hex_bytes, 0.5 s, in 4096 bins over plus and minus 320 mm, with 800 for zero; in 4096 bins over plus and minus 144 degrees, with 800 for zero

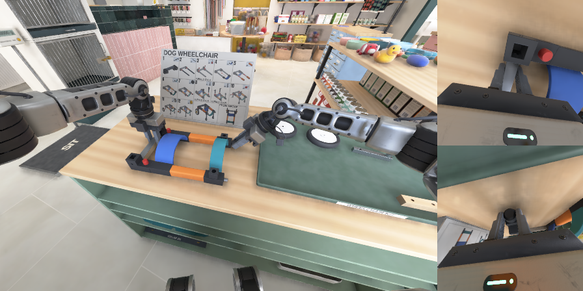R 68 387 426, -62 77 14, -22 0 -98, 25. L -252 392 443, 0 100 0, 98 0 -21, 23. Base. Head -7 43. Camera 408, 0 69 73, 100 0 0

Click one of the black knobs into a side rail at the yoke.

8178047EF8007FD7FFFFF800800800800800800FFF800800800800800
